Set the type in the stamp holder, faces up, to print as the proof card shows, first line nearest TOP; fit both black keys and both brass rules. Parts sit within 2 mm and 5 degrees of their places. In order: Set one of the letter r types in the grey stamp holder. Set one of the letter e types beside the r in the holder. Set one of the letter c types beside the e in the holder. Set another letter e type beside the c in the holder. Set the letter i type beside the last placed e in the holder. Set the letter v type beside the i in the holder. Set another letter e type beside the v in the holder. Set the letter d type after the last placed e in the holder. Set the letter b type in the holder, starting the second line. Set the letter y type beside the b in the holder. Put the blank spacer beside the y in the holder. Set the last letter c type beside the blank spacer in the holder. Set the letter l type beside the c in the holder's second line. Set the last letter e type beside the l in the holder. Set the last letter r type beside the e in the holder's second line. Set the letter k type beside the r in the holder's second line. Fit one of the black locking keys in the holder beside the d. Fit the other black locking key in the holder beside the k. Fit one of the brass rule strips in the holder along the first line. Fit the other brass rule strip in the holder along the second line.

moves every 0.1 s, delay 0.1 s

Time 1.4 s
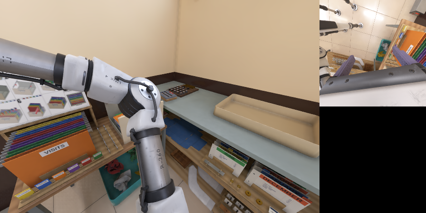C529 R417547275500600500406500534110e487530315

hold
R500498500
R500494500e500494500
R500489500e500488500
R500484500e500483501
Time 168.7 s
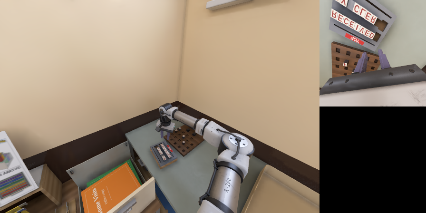C529 R510638387500600501412500548032e565577314

R511502515500544500500e495502504
R511501514500544500500e495502504
R511501514500543500500e494502505
R510501514500543500500
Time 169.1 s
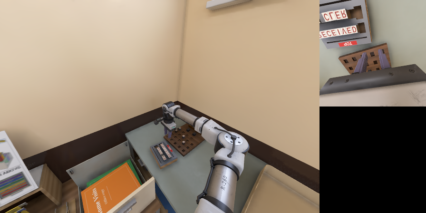C529 R514639394500600500459500591032e562577316

R511501515501543500500
R511501515501543500500
R511501515500543500500
R512502516500543500500
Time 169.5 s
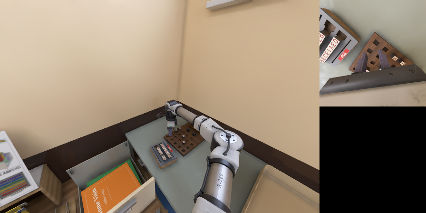C529 R519639400500600500521500598032e559578319

R514503518501544500500
R515503520501542500500
R518505524500534500500
R519507527500524500500
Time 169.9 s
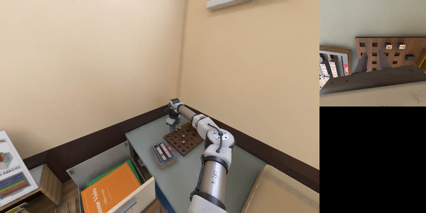C529 R525641409500600499572501570032e553579323

R518509524501512500500
R514509519501504500500
R508506511
hold
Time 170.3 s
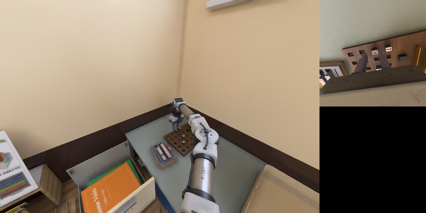C529 R531644417499600500579501561032e545582327

hold
hold
R500506500
R500511500
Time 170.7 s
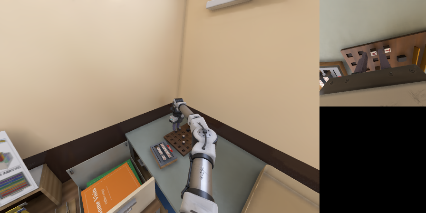C529 R531644417500600500579500561032e545582327

R500513500
R500511500
R500508500
R500504500
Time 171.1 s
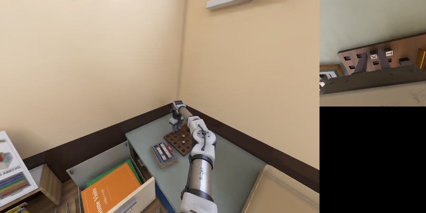C529 R531650417500600500579500561032e545585327

R500502500
R500501500500500500468
hold
hold
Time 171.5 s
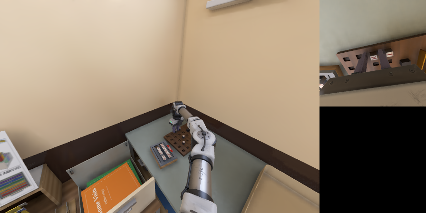C529 R531650417500600500579500561032e545585327

hold
hold
hold
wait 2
R500493500
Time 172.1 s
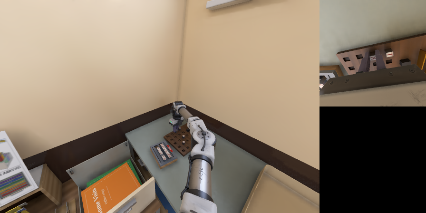C529 R531650417500600500579500561017e544585327

R500485500
R499475498
R495471494
R485473483500501500500
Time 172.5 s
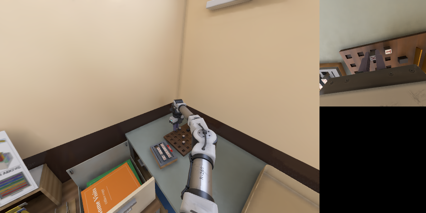C529 R531643416500600500579500561017e546580326

R475481471499502500500
R469490463499504500500
R466497461499506500500
R465501460499507501500
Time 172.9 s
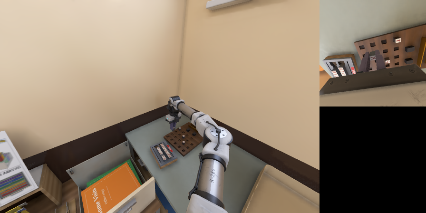C529 R520636404500600500582500558017e557575320

R465501460499507501500
R465501460499506501500
R466502461500505501500
R468503464500504500500
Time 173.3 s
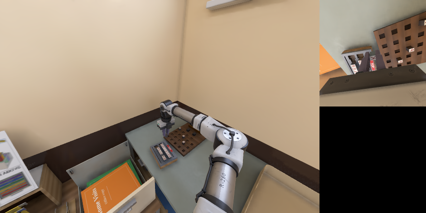C529 R506636387500600500587500550017e563573315

R472503467499502500500
R478504474
R484504482
R491503490
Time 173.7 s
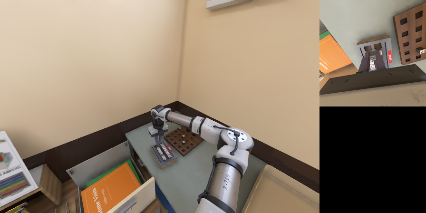C529 R496638374500600499588500548017e564572315

hold
hold
hold
R500501501
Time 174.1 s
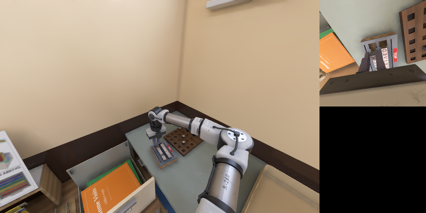C529 R494638373500600499588501548017e564572315

R500502501
R500504501
R500505501
R500506501
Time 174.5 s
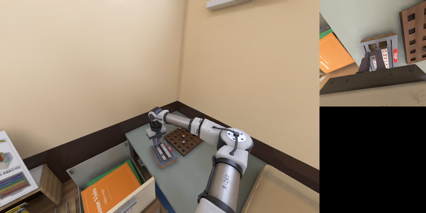C529 R494639373500600499588501548017e563573315

R500506500
R500506500
R500505500e501507500
R500505500
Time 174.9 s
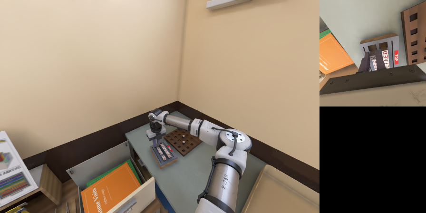C529 R494642373500600499588501548017e563574315

R500506500
R500506500
R501506499
R501506497
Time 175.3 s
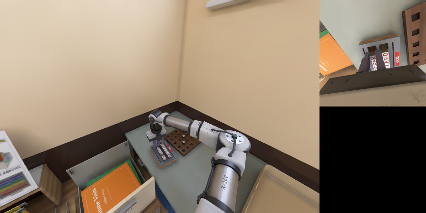C529 R494644373500600499588501548017e564576315

R501505497
R500504498
R500503499500500500510
R500502499499500500507
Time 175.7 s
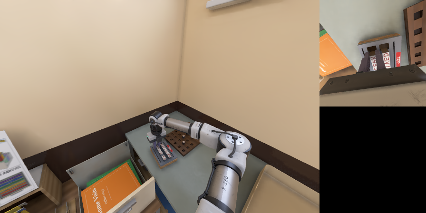C529 R495646372500600499588500548017e564577315

hold
hold
hold
hold
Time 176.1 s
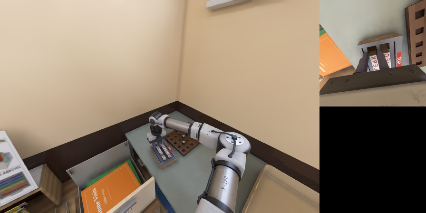C529 R495646372500600499588501548027e564577315

hold
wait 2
R500492500
R501483501
R508478506
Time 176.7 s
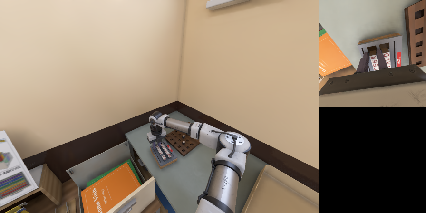C529 R495644372500600499588501548024e564575315

R517479512500500500516
R530487522501500501500
R540497530502499501500
R545503534504497502500
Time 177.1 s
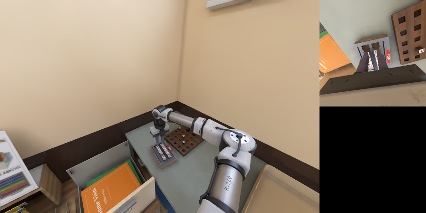C529 R502637377499600499588501548024e566573313

R545503535505495502500
R544503535506495502500
R544503534506495503500
R544503534506495504500
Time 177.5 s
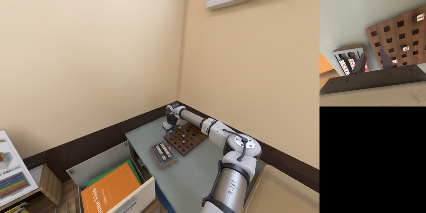C529 R520638392496600505585501553040e569576311

R545502535506495503500
R544503535506495503500
R543504534505496503500
R540506531503497502500
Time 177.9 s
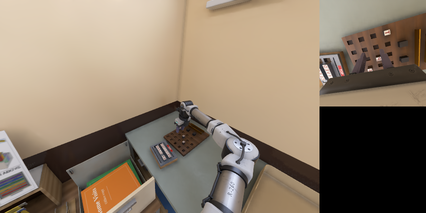C529 R539639407490599513581501559040e568580312

R536509528
R528511522
R519511516501500499500
R509507508
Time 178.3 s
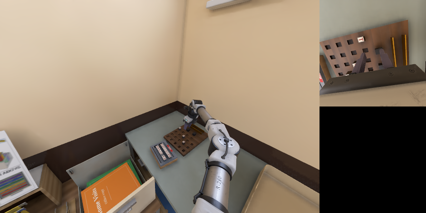C529 R555643420487598515579501561040e556585321

hold
hold
hold
R500505501
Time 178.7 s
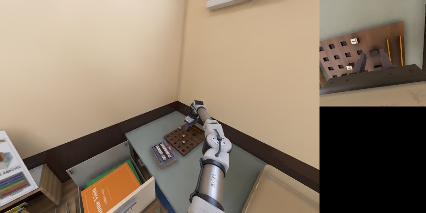C529 R557645421488598516579500561040e555585321

R501510502
R500511501
R500509500
R500506500
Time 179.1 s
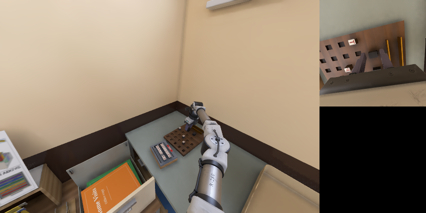C529 R557648421488598516579500561040e555587322

R500504500
hold
R500501500
R500500500500500500460
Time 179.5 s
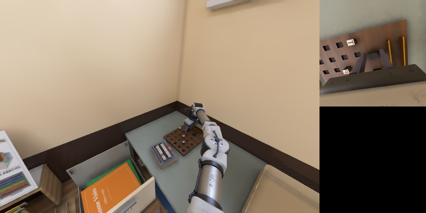C529 R557650421488598516579500561040e554588322

hold
hold
hold
hold
hold
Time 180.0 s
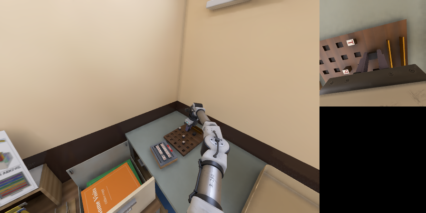C529 R557650421488598516579500561025e554588322

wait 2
R500493500
R499485500
R498475498
R493471495
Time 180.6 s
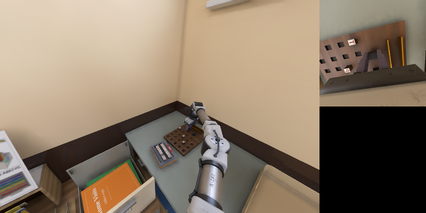C529 R557645421488598516579500561025e555585321

R481473487500501500500
R467482478500502500500
R461491471500503501500
R458498469499504501500
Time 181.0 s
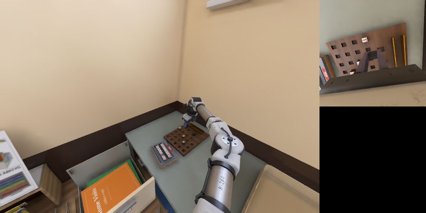C529 R549636416489598516580499560025e563580316

R456501470499505501500
R455501470499505501500
R456501469499505501500
R457501469499505500500
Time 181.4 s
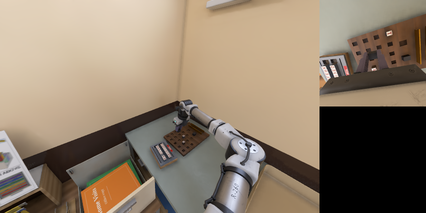C529 R529636401489598516584500554025e572577308

R456501470500505500500
R457501470500504501500e501498499
R460503472499503501500e499500501
R465504476e497499503
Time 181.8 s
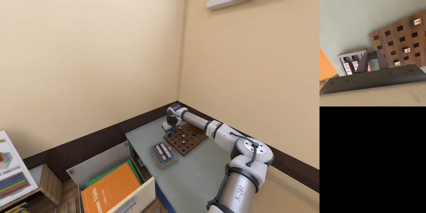C529 R511636388490598517588500548025e573576307

R472504481e497499503
R480503486e497500503
R489503492e498501502
Re499500501
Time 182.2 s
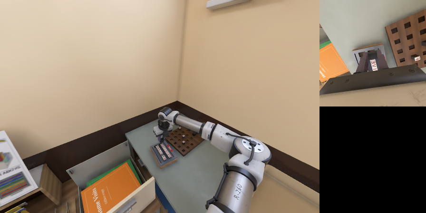C529 R500637381490598516588501547025e572575308

hold
hold
hold
R500500501501500500500
R500501501
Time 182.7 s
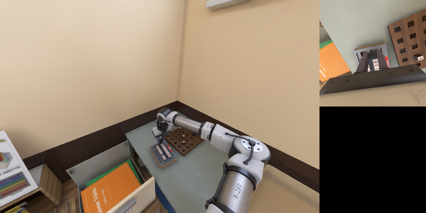C529 R500638380490598517588501547025e572575308

R500504501
R500506500
R500506499
R500505499
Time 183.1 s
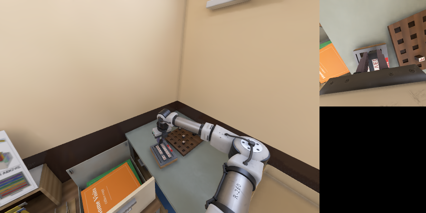C529 R500640380490598517588501547025e572576308

R500506500
R500506500
R500506500
R500506500
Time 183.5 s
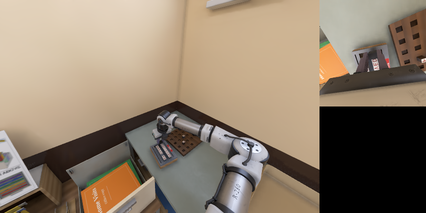C529 R500642380490598517588501547025e572577308

R500506500
R500505500
R500507500
R500506500500500500510
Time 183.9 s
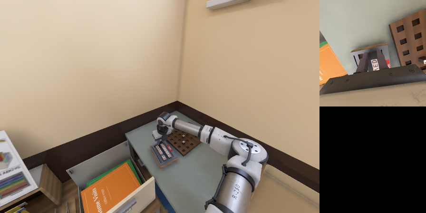C529 R500645380490598517588501547025e572578308

R500504500500500500506
hold
hold
hold
